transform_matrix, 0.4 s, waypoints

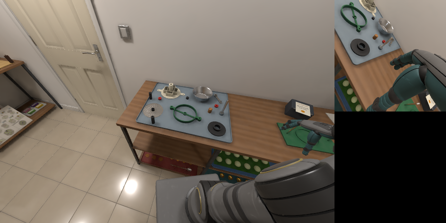R 198 -319 275, 0 0 -100, 100 0 0, 81, tips 13 -10 103, 18 89 104, 3 90 105. Base. Head -6 47. Camera 18 153 661, 68 -7 -73, -10 -99 0
matrix: 0.000 1.000 0.001 0.198 1.000 0.000 -0.002 -0.319 -0.002 0.001 -1.000 0.275; gripper: 0.081; thumb: 0.013 -0.010 0.103; index: 0.018 0.089 0.104; middle: 0.003 0.090 0.105
base: 0.000 0.000 0.000
head: -0.101 0.820

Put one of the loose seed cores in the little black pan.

matrix: 0.000 1.000 0.001 0.198 1.000 0.000 0.000 -0.320 0.000 0.001 -1.000 0.275
base: -0.008 -0.053 -0.040
head: -0.103 0.820
